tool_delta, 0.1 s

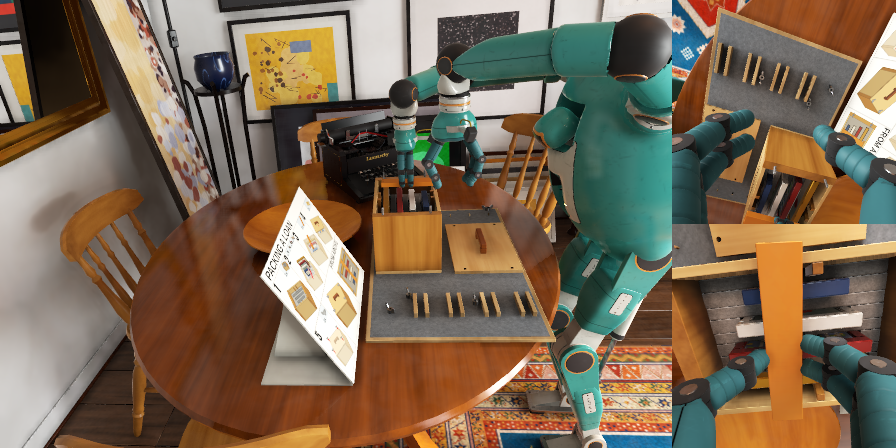R 150 517 1281, 1 100 0, -15 0 -99, 24, tips 0 -20 144, 12 21 146, -12 21 146. L 209 399 967, -1 100 0, -99 -1 -17, 49, tips 0 34 146, 12 -33 146, -12 -33 146. Base. Camera 736, -4 44 89, 100 9 0

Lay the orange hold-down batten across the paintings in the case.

R498516510500500494485t500524489i500480492m500480493 L500500501500500500501t500500500i500500500m500500500 B500500500
